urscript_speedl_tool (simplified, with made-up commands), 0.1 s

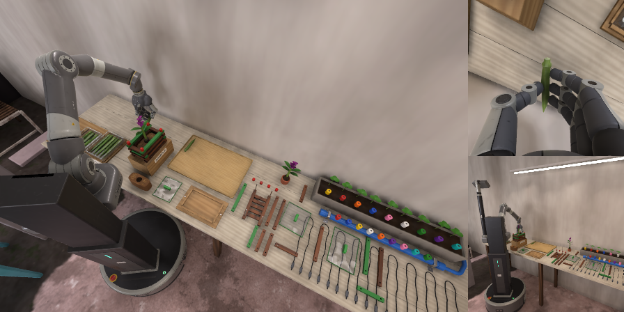R -494 1005 1025, 7 100 -1, -100 7 6, 9, tips 0 -17 176, 30 16 179, 0 15 179, -30 16 178. Base. Camera 1139, 5 81 58, 100 -6 0

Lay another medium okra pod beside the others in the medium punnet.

speedl(in_tool([-0.034, 0.209, -0.023, 0.06, -0.07, -1.26]), a=5)
rq_move(255)
set_thumb([0.000, 0.000, 0.000])
set_index([0.000, 0.000, 0.000])
set_middle([0.000, 0.000, 0.000])
set_ring([0.000, 0.000, 0.000])
set_base([0.000, 0.000, 0.00])
